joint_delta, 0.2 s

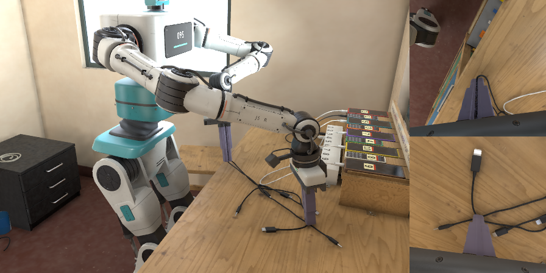R joints 77 31 -96 55 88 -64 0, 628 -255 18, 16 8 -98, -43 90 0, 0. L joints 75 20 -105 123 50 -70 58, 327 -28 40, 21 -27 -94, 79 61 0, 2. Torso joints 355. Base. Camera 663 -1071 557, -35 86 -37, 93 37 0

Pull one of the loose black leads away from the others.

R499499500498500500499501 L528601471548517562395498 T499 B500500500
